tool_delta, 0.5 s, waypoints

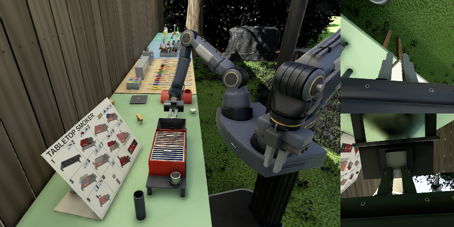R 8 567 980, -8 26 -96, 100 0 -8, 15. L 257 377 413, 0 100 0, 55 0 -84, 16. Base. Camera 675, 0 48 88, 100 1 0

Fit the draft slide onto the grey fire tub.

R505500502500500500492 L500500500 B500500500
